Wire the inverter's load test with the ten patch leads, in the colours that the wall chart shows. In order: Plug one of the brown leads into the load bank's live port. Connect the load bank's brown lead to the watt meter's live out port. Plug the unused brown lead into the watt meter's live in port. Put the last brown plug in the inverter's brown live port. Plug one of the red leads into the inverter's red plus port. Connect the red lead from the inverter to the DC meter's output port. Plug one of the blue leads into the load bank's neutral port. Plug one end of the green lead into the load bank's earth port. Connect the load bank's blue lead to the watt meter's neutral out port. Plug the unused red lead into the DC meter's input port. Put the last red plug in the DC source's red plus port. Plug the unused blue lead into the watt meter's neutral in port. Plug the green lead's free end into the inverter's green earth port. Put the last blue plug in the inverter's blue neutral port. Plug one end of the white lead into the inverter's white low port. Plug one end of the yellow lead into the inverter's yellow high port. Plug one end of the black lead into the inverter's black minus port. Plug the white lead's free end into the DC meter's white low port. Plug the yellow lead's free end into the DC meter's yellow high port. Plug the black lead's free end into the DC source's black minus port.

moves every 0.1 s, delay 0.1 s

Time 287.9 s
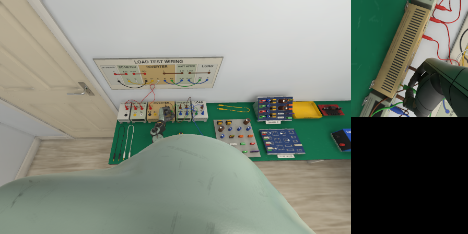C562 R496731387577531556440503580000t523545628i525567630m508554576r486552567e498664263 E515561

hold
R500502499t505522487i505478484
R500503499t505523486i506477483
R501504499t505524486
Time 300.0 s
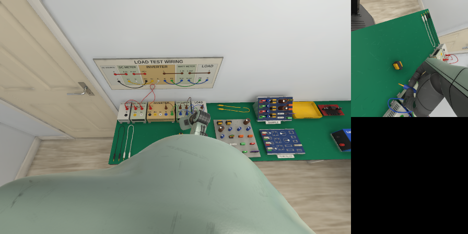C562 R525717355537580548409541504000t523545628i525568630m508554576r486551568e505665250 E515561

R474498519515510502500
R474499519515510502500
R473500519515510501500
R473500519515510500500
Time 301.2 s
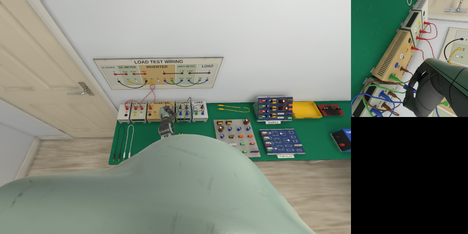C562 R495715378560547564422518560000t523545628i525568630m508554576r486552567e505665243 E515561

R484500510508505501500t501510495i502489493
R485500510508506501500t501506497i502492495
R485500511508506501500t501508496i502491494
R485500511508506501500t501511495i502489493
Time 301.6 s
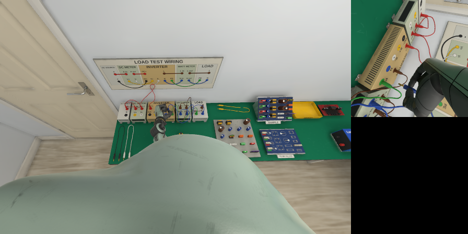C562 R487714384566539564429508569000t523545628i525568630m508555575r486552567e503665249 E515561

R485501510509506500500t502514493i503486491
R490506507508505500500t501511495i502488493
R496512502507505501500t502514493i503486491
R500509500505503501500t502516492i503484490
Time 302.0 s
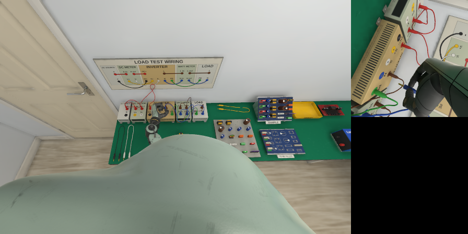C562 R484717386571533562434501575000t523545628i525568630m508555575r486552567e500665256 E515561

Rt503518490i504482488
hold
Rt502513493i501486490
Rt501509495i502489493m500500498r500500499
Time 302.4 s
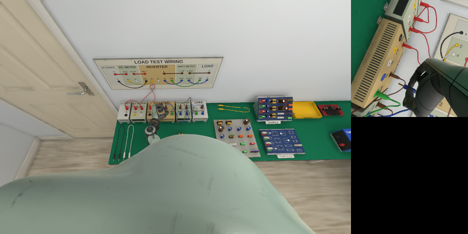C562 R484718386571532562434499575000t523545628i528568630m508555575r486552567e499665256 E515561

Rt501506497i500492495m500500499
hold
Rm500500501r500500501
hold
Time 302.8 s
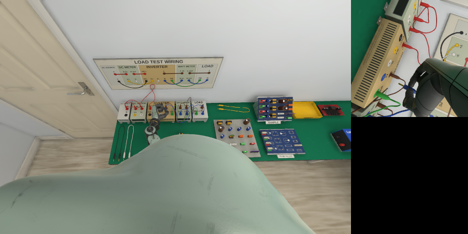C562 R484718386571532562434499575000t523544628i525568630m508555574r486552566e500665256 E515561

hold
R500507500
R500514500
R499511500
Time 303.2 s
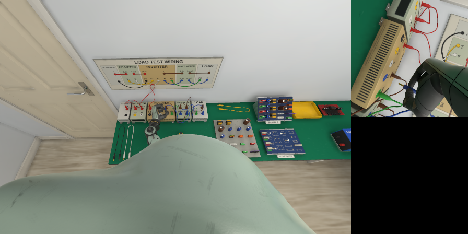C562 R484721386571532562434499576000t523544628i525568630m508555575r486552567e499665257 E515561

hold
R500501500
hold
hold
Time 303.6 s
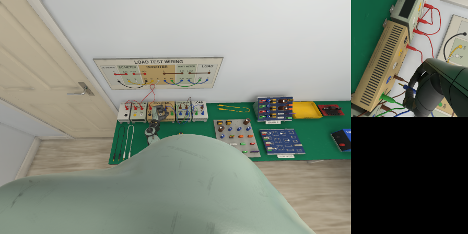C562 R484722386571532562434499575000t523544628i525568630m508555575r486552567e499665258 E515561

R500504500499500499500
R501509501499500497500
R500511501499499496500
R500511501498499496500
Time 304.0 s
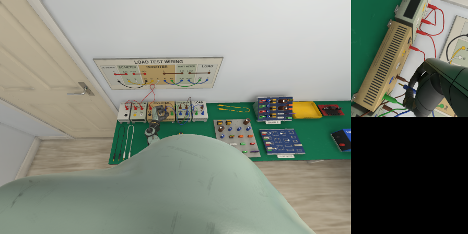C562 R484726386572530562434503575000t523544628i525568630m508555575r486552567e498664260 E515561

R500510501
R500508500
R500506500
R500505500
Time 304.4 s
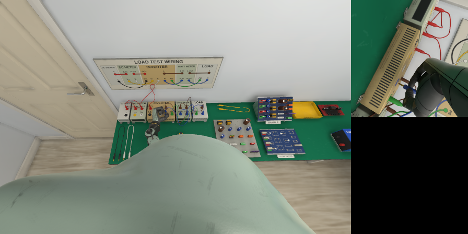C562 R484729386573529562434505575000t523544628i525568630m508555575r486552567e497664262 E515561

R500504500
R500504500
R500504500
R501504500
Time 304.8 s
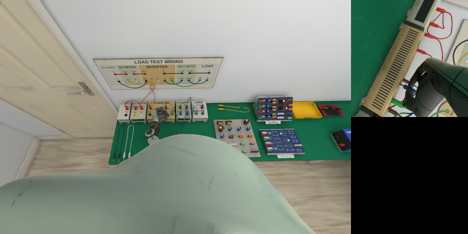C562 R484731387573529562434505575000t523544628i525568630m508555575r486552567e496664263 E515561

Rt501508497m500500501r500499500
Rt501510495i502489493
Rt502513494i503487492
Rt502515492i503485490
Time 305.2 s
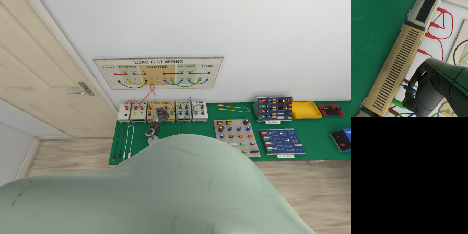C562 R484731387572529562434505575000t523545628i525568630m508555576r486552567e496664264 E515561

Rt503517491i503483489
Ri501481486
Rt504518490i503480486
Ri504481487
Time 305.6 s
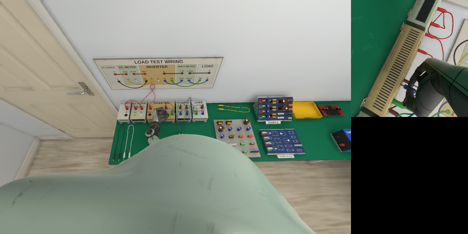C562 R484731387573529562434504575000t522545628i525568630m508555576r486552567e496664264 E515561

R500501499
hold
hold
R501502499
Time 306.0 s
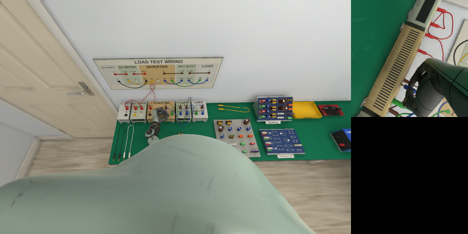C562 R484731386573529562434505575000t523545628i525568630m508555576r486552567e496664263 E515561

R501503499t504521487i505479484
R501504499i505478484
R501505498t504522487
R501507498
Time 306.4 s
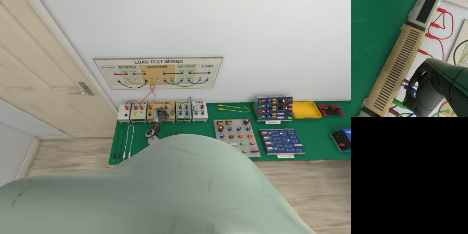C562 R484732386572529562434504575000t523546628i525568630m508555576r486552567e496664264 E515561

R502508498
R502508497
R502510497
R502512497
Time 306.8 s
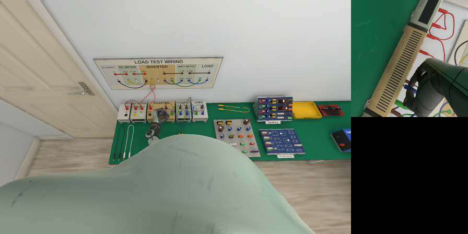C562 R484733387572529563434504575000t521546628i525568630m508555576r486552567e495663266 E515561

R502514497
Rt505522485
R502509496
hold
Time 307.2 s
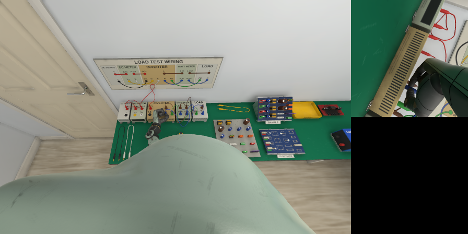C562 R484735387572529563434503575000t521546627i524569630m508555576r486552567e494663267 E515561

hold
R502504498t503512494i503488493
R501501499499500500500t500499500i500499500
R501500499i499500500
R501501500500500499500i499501500
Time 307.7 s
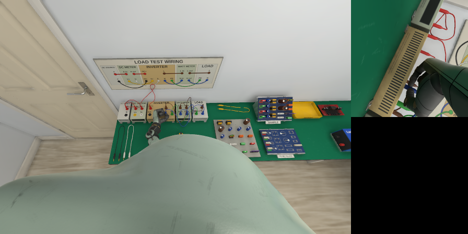C562 R484734386572530562434504575000t521545628i525569631m508555576r486552567e495663265 E515561

Rt500499500
R501500500t500498500i500501500
Rt500494500i499505499m500500501r500500501
R500500500t501492500i499507499m500499506r500498506
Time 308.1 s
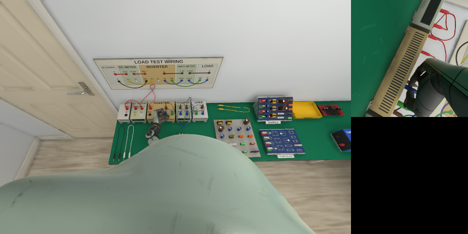C562 R484734386572529562434504575001t521543627i524571631m508555576r486552567e495663265 E515561

R498499498t501494501i499506500m500500507r500497508
R495497495i500502500m500500507r500497508
R490494492i500499501m500500506r500499506
R486489489m500499505r500500504
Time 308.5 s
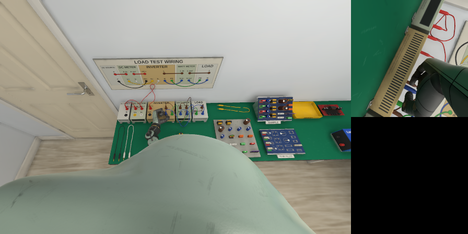C562 R483734384572529562434504575010t522536628i524577630m508554584r486548576e495664263 E515561

R484483486497500502500m500500502
R484479485494499505500m500500502r500500502
R486480486492498506500t501500500m500500502r500500501
R489483489491497507500
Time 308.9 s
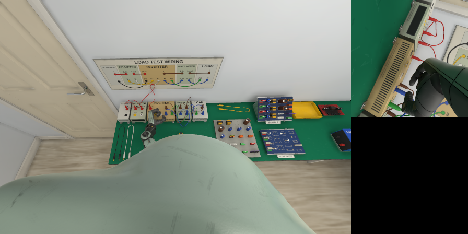C562 R475725378569539561432506573009t522536628i524576631m508553588r486548580e499665254 E515561

R490485491491497508500m500499501
R489486489490498508500m500499501
R487486487489498508500
R485487485489497509500
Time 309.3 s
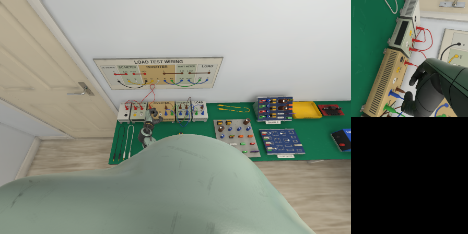C562 R469719372561556556428508569009t522536628i524576631m508552590r486548580e502665249 E515561

R484489483488497510500
R483492481486496511500
R482494480485496511500
R481497480486497511500
